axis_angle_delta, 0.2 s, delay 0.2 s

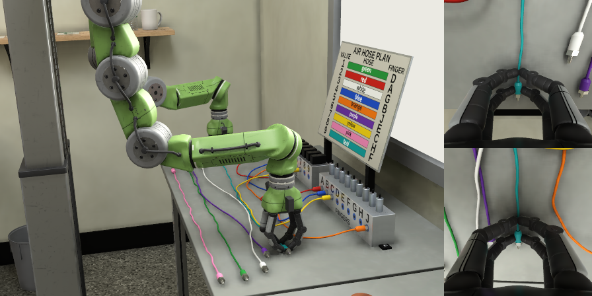R 430 -318 813, 0 -1 -100, 100 9 0, 0, tips 19 -7 144, 18 6 144, -18 11 145, -18 -11 145. L 443 416 813, 1 1 -100, -100 4 -1, 0, tips 19 8 144, 18 -6 144, -18 -11 145, -18 12 145. Base. Camera 26 -1530 1429, 20 94 -28, 97 -22 -4

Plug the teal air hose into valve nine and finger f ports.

right position: 0.0 0.2 1.3; rotation: 0.22 0.40 0.89 0.8; thumb: 0.0 1.6 -0.8; index: 0.0 -2.3 -1.3; middle: 0.0 -2.9 -1.6; ring: 0.0 2.9 -1.6
left position: 0.0 -0.3 1.3; rotation: -0.34 0.32 -0.88 0.8; thumb: 0.0 -1.6 -0.9; index: 0.0 2.4 -1.5; middle: 0.0 3.1 -1.7; ring: 0.0 -3.1 -1.6
base: 0.0 0.0 0.0
